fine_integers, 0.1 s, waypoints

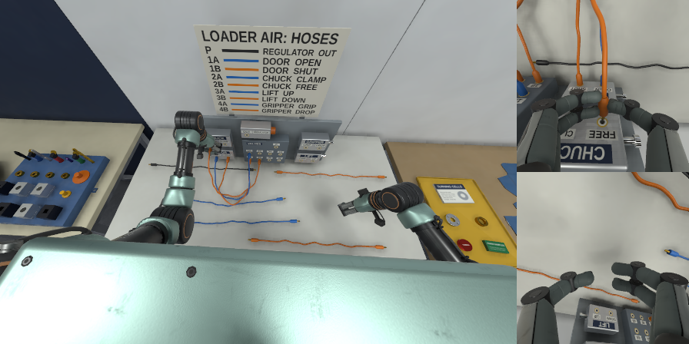R 370 -341 126, 23 12 -97, -48 88 0, 22, tips 0 -20 129, 12 19 130, -12 19 130. L 579 244 160, 23 -1 -97, 2 100 0, 7, tips 0 14 130, 12 -9 132, -12 -11 132. Base. Camera 120 3 787, 50 3 -87, 6 -100 0
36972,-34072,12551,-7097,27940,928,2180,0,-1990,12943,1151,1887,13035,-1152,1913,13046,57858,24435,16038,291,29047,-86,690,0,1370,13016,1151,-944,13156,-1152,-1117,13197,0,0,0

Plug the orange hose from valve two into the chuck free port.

36940,-34022,12581,-7106,27936,868,2212,0,-1965,12942,1151,1900,13009,-1151,1906,13055,58394,24506,16065,299,29049,29,0,0,-136,12028,1152,304,12381,-1152,368,12364,-6,-29,-4
